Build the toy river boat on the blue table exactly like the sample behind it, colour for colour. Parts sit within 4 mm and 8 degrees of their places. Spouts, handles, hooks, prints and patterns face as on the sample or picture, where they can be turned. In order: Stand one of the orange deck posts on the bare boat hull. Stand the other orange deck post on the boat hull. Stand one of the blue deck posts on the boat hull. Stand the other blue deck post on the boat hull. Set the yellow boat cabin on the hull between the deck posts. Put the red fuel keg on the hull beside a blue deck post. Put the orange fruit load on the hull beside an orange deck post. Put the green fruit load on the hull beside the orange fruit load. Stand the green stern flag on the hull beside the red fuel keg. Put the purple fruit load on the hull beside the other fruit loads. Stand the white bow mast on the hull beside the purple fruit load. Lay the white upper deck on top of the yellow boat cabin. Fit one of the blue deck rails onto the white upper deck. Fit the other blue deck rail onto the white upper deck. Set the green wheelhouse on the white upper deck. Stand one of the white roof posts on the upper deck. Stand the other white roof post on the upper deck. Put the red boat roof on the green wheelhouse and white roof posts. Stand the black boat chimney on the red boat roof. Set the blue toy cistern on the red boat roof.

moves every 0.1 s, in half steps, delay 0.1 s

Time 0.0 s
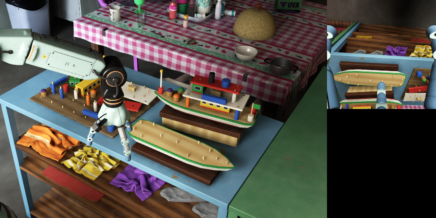C535 R468713507500600501447500585142t500418647i571541647m429541647e390621483

hold
R500502500
Re506488502
R500502500e510476504
Re513466503
Re514466505
R498500499e513468503
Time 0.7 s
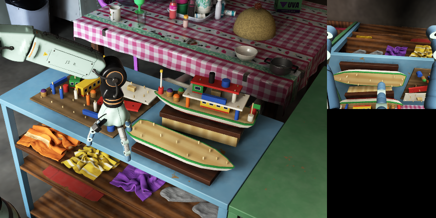C535 R468713507500600501447500585142t500418647i571541647m429541647e392617483

R498500499e510476504
R500500500e506488502
hold
hold
hold
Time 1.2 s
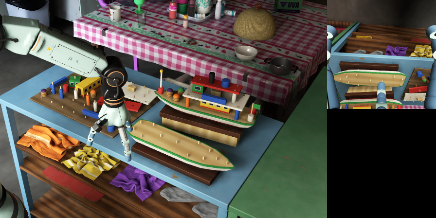C535 R468713507500600500447500585142t500418647i571541647m429541647e394611484

hold
hold
R497504519500504500500t500512500i490494500m510494500
R491510537500508500500
R487520558500510500500t500511499i491495499m509495499
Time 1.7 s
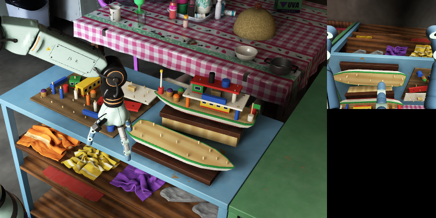C535 R468713509500600501449500586142t500421647i569540647m431540647e394611484

R485526569500512500500t500507499i491495499m509495499
R482532580500516500500t500506500i490495500m510495500
R481538588500518500500t500505500i490494500m510494500
R480540586501518498500t500506500i489494500m511494500
R481542585503516500500t500507500i490494500m510494500
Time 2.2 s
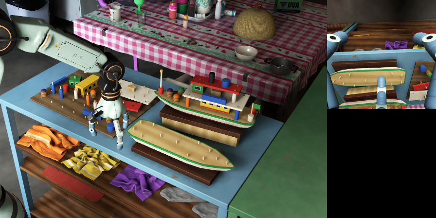C535 R463721528500600499460501592107t500436647i552530647m448530647e399614491

R483542583502516501500t500508500i490494500m510494500
R483546583500516500500t500508500i490494500m510494500
R482548580501516498500t500508500i490494500m510494500
R482548578503516500500t500509500i490494500m510494500
R484540566503514500500t500510500i490494500m510494500
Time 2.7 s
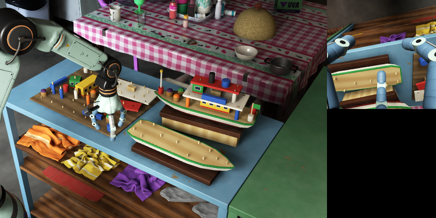C535 R458733552500600499476501597077t500447647i537522647m463522647e405621505

R488536556502510501500t500512500i489494500m511494500
R491528540502508501500t500512500i489494500m511494500
R493522529501506498500t500512500i491495500m509495500
R495512514t500512500i495497500m505497500
Rt500512500i497498500m503498500
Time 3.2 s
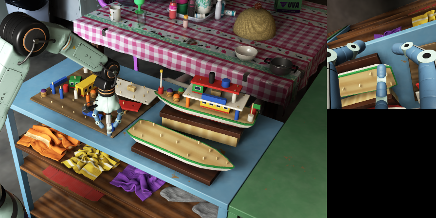C535 R455743566500600500485500599042t500464647i523513647m477513647e409627515

Rt500503499i495497498m505497498
Rt500510496i484491493m516491493
R502500501t500503499i497498499m503498499
Rt500511497i490494495m510494495 B506504507
R500500500t500499503i508505504m492505504 B515510518
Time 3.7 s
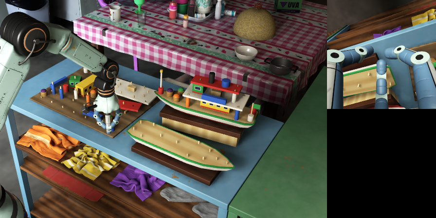C535 R455743566500600500485500599015t500478644i511506643m489506643e409627515

Rt500499502 B526517530
R502504507499500502500i509505504m491505504 B536524541
B543529550
B549533558
B551535560
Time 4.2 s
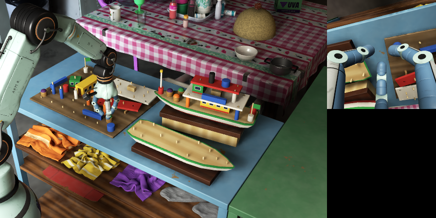C535 R450743592500600500473500596027t500478646i519511647m481511647e411627536

B551536560
B549535558
B546533556
B539527548
B533522540
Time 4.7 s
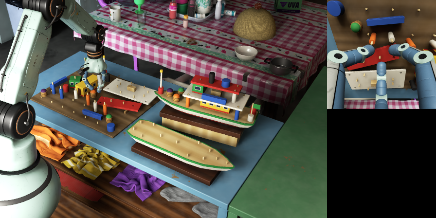C535 R433743639500600500452500588028t500478646i519511647m481511647e408627575

B523515527
B512508515
hold
hold
hold
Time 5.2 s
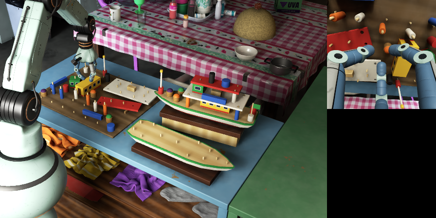C535 R422743656500600500444500583028t500478646i519511647m481511647e404627590

hold
hold
hold
hold
R497514497
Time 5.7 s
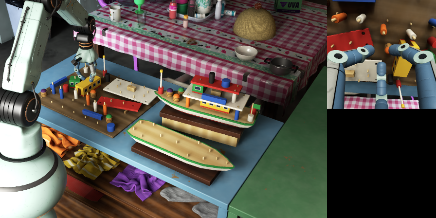C535 R423743655500600500444500583028t500478646i519511647m481511647e404627590

R497530497
R497542495
R495546493
R495540493
R495530496
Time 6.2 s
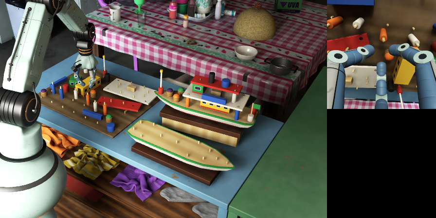C535 R422751654500600500444500583028t500478646i519511647m481511647e405630593

R498516499
hold
hold
hold
R494512498
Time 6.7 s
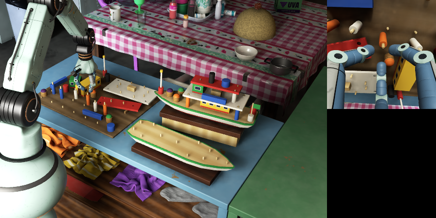C535 R422755654500600500444500583028t500478646i519511647m481511647e405632595

R490524494
R493536496
R497544497
R500540500
R500532500
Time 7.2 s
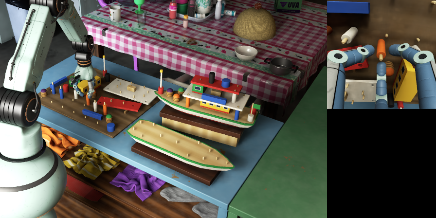C535 R420764653500600500444500583028t500478646i519511647m481511647e406635598

R500522500
R500516500
hold
hold
Rt500505500i495497500m505497500
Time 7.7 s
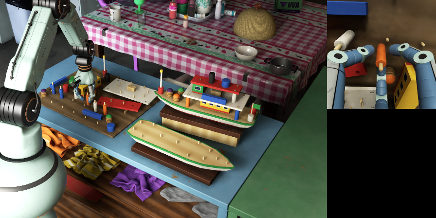C535 R420769653500600500444500583028t500478646i519511647m481511647e407638601

hold
Rt500505500i495497500m505497500
Rt500505500i495497500m505497500
Rt500505500i495497500m505497500
Rt500505500i495497500m505497500
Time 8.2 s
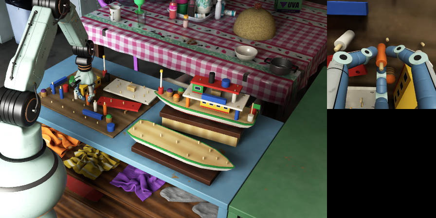C535 R420769653500600500444500583015t500485647i513508647m486508647e407638601

Rt500502499i497498498m504498498
Rt500505497i492496495m508496495
Rt500508495i489493492m512493492
Rt500509495i488493493
Ri489494494
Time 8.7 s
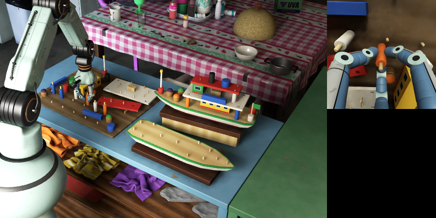C535 R420769653500600500444500583012t500486646i512507646m488507647e407638601

hold
Rt500508496
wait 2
R501478498
R505454494
R519434482
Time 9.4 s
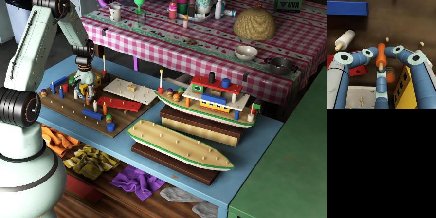C535 R420767653500600500444500583011t500486646i512507646m488507647e406637600

R533424468
R548426454
R559432442
R568448432
R573466429
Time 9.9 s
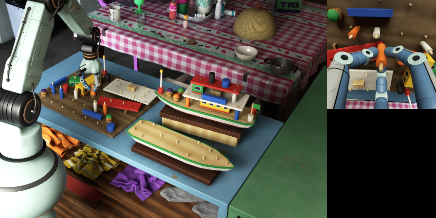C535 R431748643500600500444500583011t500486646i512507646m488507647e407625585

R576480426
R577486424
R580490421500498500500
R577492424
R579494423498500499500
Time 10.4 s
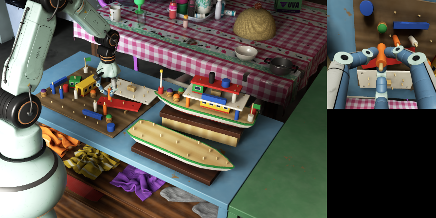C535 R452742622499600501444499583011t500486646i512507646m488507647e413620572

R580494424
R580494424
R579496423
R580498421
R579500423
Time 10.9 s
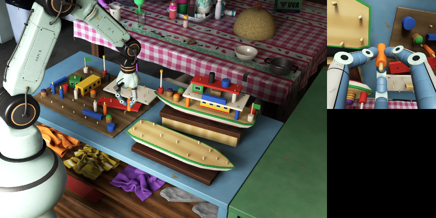C535 R474740601500600501444499583011t500486646i512507646m488507646e421619564

R579500423m510493494
R579502423498498499500
R579504423
R579504423
R577504424
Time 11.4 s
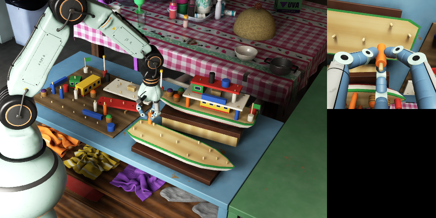C535 R496740580500600501443499582012t500486646i512507646m488506647e432623558

R577506424
R577508424
R575510427
R568510432
R559510442
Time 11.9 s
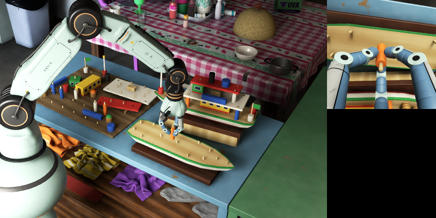C535 R517742559500600501443499582012t500486646i512507646m488506647e446631550

R543512458
R527514473
R515510486
hold
Ri490493495
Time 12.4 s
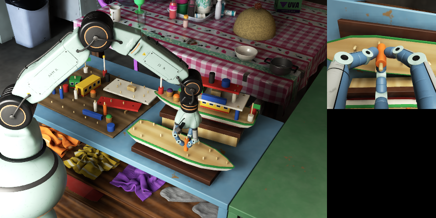C535 R527745548500600501443499582012t500486646i512507646m488506647e453638545

hold
hold
R502504501
R505508504
R506508505
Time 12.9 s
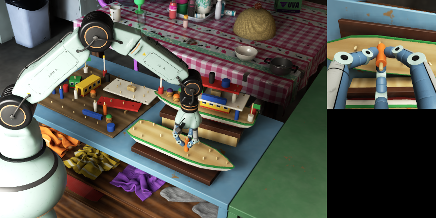C535 R528745549500600500443500582012t500486646i512506647m488506647e454638545

R506508505
R506508502
R502510501
R500510500
R500510500
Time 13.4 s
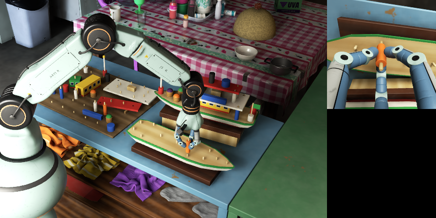C535 R529748549500600500443500582012t500486646i512506647m488506647e455640546

R500508500
R500510500
R500510500
R500510500
R500510500
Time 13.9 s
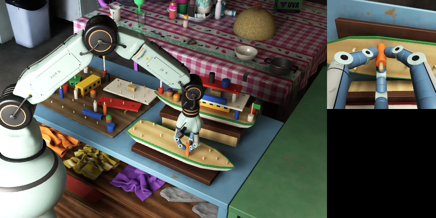C535 R529750549500600500443500582012t500486646i512506647m488506647e456641546

R500510500
R500510500
R500508500
R500506500
R500504500
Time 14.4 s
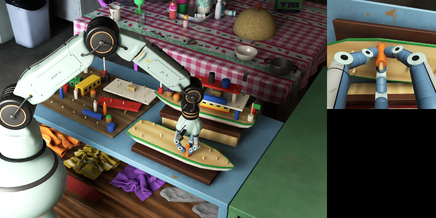C535 R529753549500600500443500582012t500486646i512506647m488506647e457642546

hold
hold
Rt500505498i494497497m505496497
Rt500501500i499500500m501500500
Rt500498500i502501500m498501500
Rt500496500i504502500m497502500
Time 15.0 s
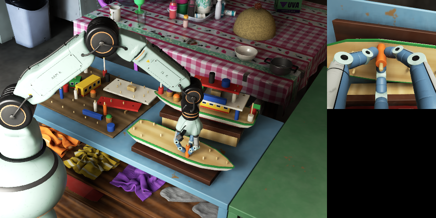C535 R529753549500600500443500582013t500485646i512507647m487507647e457642546

Rt500496500
Rm498501500
Rt500499500i502501500m498501500
hold
R500490500i501501500m499501500
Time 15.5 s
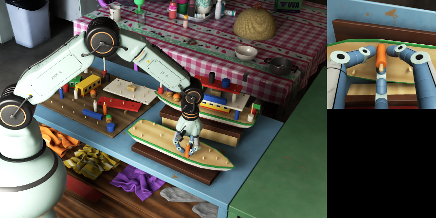C535 R529754549500600500443500582021t500481647i516509647m484509647e457642546

R500470500
R496448505t500497500i503502500m497502500
R485430514
R469434532
R445458556
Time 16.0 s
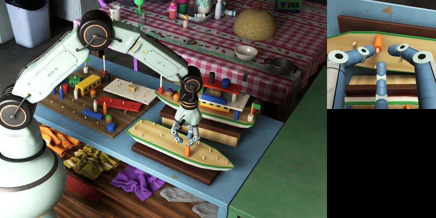C535 R527741552501600500443500582027t500479646i519511647m481511647e453637546

R428486570
R423498576
R423504576
R424508574
R423508576502502501500
